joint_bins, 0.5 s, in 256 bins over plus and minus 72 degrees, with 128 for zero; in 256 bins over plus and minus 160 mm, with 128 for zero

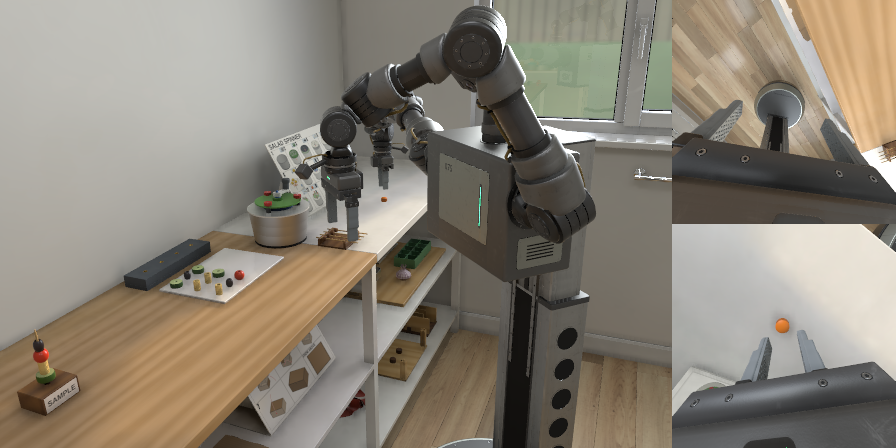R joints 45 111 -112 46 -42 53 51, -59 -886 67, 0 1 -100, 9 100 1, 37. L joints 154 -1 -138 105 -26 51 -161, 453 55 299, 0 0 -100, 0 -100 0, 110. Torso joints 730. Base. Camera 856 1183 743, -31 -89 -34, -94 34 -4

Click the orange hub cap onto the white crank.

132 127 124 127 130 127 129 86 128 128 128 128 128 128 128 255 128 128 128 128
